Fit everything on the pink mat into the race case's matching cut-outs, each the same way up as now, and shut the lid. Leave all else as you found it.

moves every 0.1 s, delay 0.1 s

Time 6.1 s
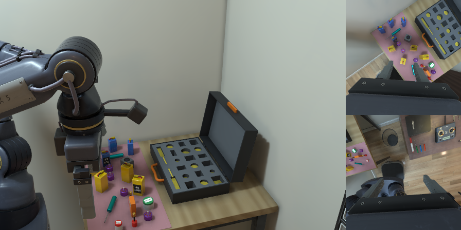C528 R466606374500600500512500401110e393575372 L437659513513593533594500465056e356584511

L484542536507478498500
L485543532507480499500
L487546528507482500500
L490546522506484500500
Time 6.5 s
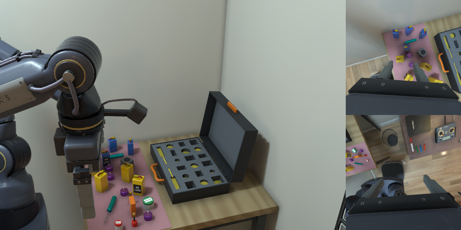C528 R466606374500600500512500401110e393575372 L430677528502589545600500496056e363581508

L493539514504488500500
L496528507503493500500
L498514502502497500500
hold
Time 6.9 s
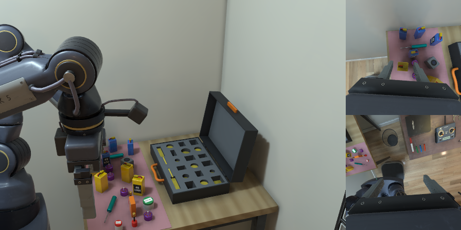C528 R466606374500600500512500401110e393575372 L428692533494587550599500511056e382580507

hold
hold
hold
hold
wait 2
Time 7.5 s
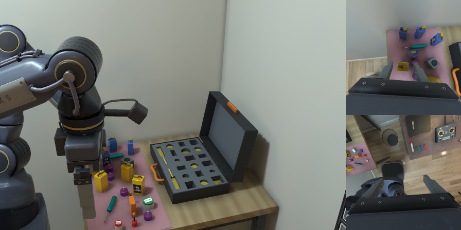C528 R466606374500600500512500401110e393575372 L428692533494587550599500511056e384580507

hold
L499508498500499499500
L499518498
L499522498
L499518499499500500471
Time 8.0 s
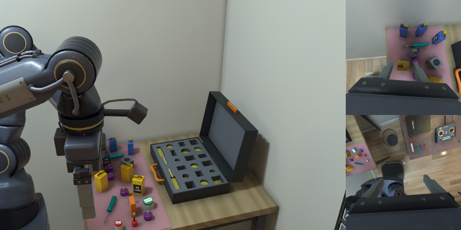C528 R466606374500600500512500401110e393575372 L428699532494587550599500512056e392581507

L499511500
L499506500500500500500
hold
hold
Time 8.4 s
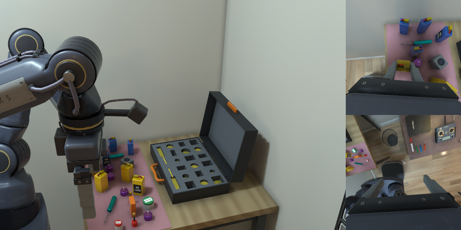C528 R466606374500600500512500401110e393575372 L428702533494587549599500512036e396582507

hold
hold
L501483501500503500500
L506467502500507500500
L518459508500512500500
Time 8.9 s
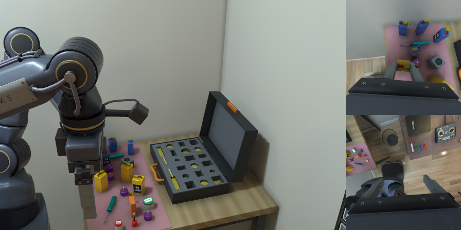C528 R466606374500600500512500401110e393575372 L429695533497587549600500507036e387580507

L532462514500516500500
L546474520500519500500
L554488523501521500500
L556497524501523500500
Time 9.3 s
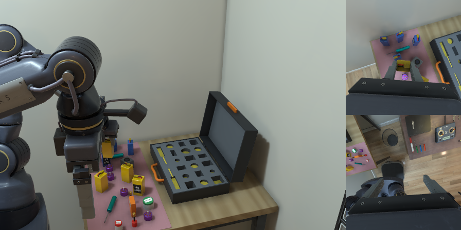C528 R466606374500600500512500401110e393575372 L444685539507587549599500485036e382580507

L556499524500524499500
L557499523500525499500
L557499523501526499500
L557499523501527499500
